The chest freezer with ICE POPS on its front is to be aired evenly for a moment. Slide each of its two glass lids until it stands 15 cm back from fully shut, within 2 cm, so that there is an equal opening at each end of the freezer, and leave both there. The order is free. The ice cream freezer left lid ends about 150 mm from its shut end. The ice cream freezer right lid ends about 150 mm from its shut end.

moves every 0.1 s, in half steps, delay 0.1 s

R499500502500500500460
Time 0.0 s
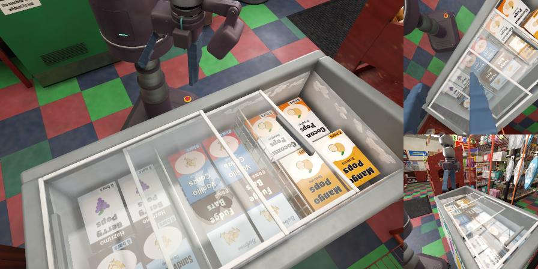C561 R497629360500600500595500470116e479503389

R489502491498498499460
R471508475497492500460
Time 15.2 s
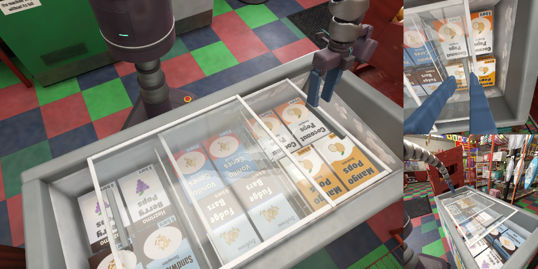C561 R608674381512597477589499546041e550567415

R483416538502500504540
R489440530502500504540
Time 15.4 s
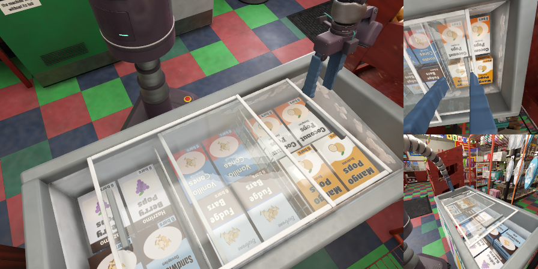C561 R605663385512597477589499546075e549554418

R492468517502502504522
R499484507
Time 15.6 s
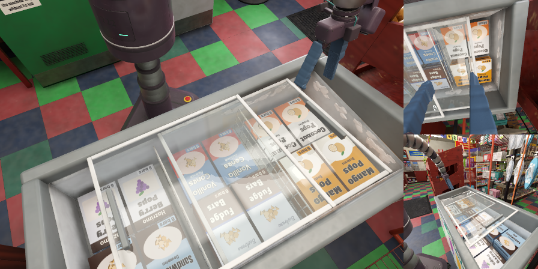C561 R603656388512597478589500546109e548548421

R500498503
R499500502502500501500
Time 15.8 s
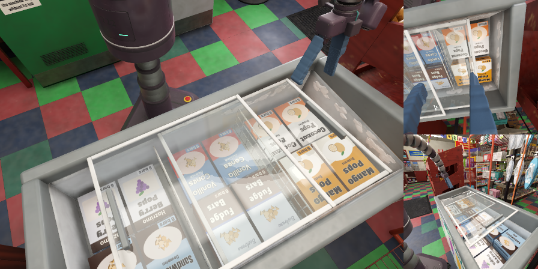C561 R603654389511597478589500546116e548546422

hold
hold
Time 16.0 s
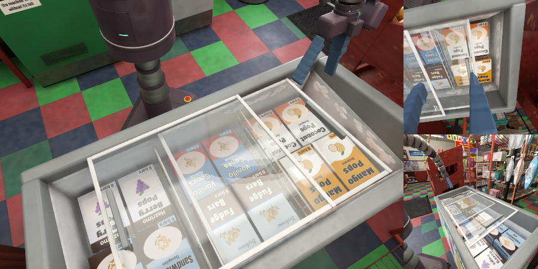C561 R604654389511597478589500546116e548547421

hold
hold
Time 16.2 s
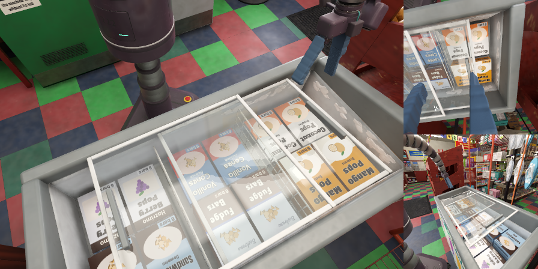C561 R604654389511597478589500546116e548547421

hold
hold
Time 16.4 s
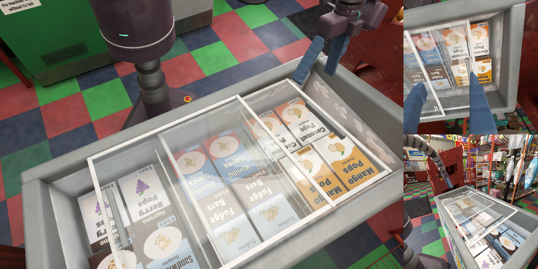C561 R604654389511597478589501546116e548547421

hold
hold
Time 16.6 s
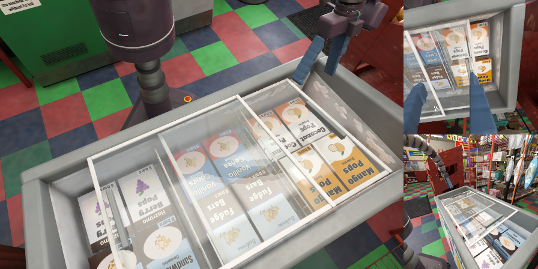C561 R604654389511597478589501546116e548547421

hold
